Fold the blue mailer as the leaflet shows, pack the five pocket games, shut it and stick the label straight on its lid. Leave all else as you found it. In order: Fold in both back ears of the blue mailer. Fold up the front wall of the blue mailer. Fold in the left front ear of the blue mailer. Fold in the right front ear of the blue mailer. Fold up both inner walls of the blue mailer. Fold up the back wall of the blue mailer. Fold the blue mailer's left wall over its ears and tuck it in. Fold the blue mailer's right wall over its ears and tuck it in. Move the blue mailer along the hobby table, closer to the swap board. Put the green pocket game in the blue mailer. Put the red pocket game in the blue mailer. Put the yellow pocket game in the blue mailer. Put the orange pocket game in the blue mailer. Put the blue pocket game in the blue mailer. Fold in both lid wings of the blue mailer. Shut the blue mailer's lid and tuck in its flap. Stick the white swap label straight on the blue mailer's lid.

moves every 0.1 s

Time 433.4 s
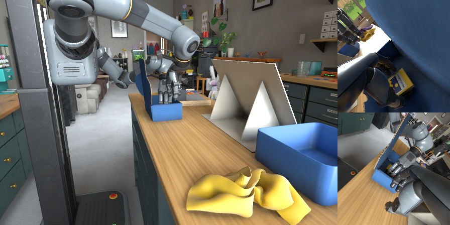C516 R507539453501600501478500597037t516520624i526573624m506573624r485573621e451468375 L494565501499600500491500600068t516497624i527412625m506412625r487458560e430541580

Lt500499500i500498500r500501505
Lr500501505
Lr500501504
hold
hold
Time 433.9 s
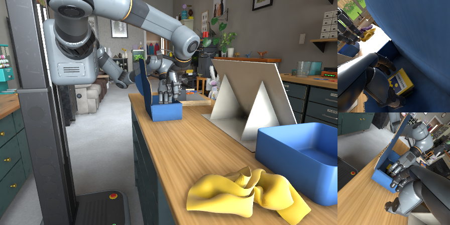C516 R507539453501600501478500597037t516520624i526573624m506573624r485573621e451468375 L494565501499600500491500600068t516496624i527411625m506411625r487460566e430541580

L500483500t500505500i501495500m500495500
L500466501
L502457506500499500500
L504456513500498500500
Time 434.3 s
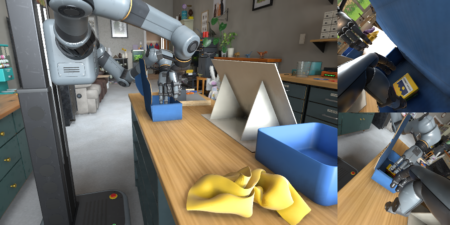C516 R507539453501600501478500597037t516520624i526573624m506573624r485573621e451468375 L494553502500600500490500600077t516500624i528407625m506406625r487460566e434537581

L508464526500495500500
L513475538500493500500
L515483545500493500500
L516488548500492499500
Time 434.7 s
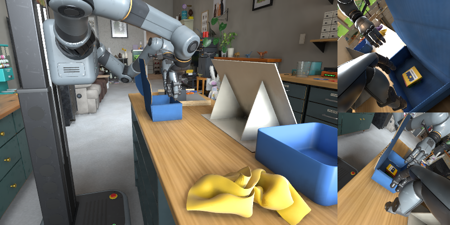C516 R507539453501600501478499597037t516520624i526573624m506573624r485573621e451468375 L499540517500600500482500598078t516501624i528407625m506406625r487460566e434532587

L516492548500492499500
L515494548501492499500e491495512
L516495549501492499500
L516495548500491500500
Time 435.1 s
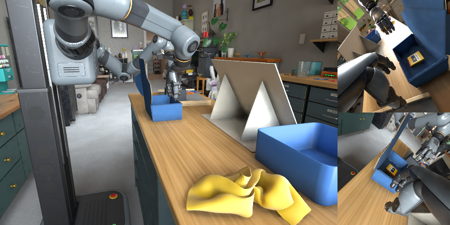C516 R507539453501600501478499597037t516520624i526573624m506573624r485573621e451468375 L506537539502600500470500595078t516501624i528407625m506406625r487460566e429530594

L516496548500491500500
L516498548501492499500
L516498548501492499500
L516498549501492499500
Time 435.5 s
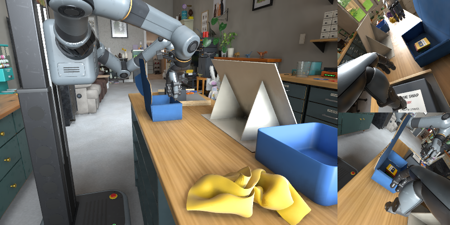C516 R507539453501600501478500597037t516520624i526573624m506573624r485573621e451468375 L514536560502600501457500590078t516501624i528407625m506406625r487460566e427526598

L516500549500492498500
L516501548500491498500
L516502548501491499500
L516502549501491499500
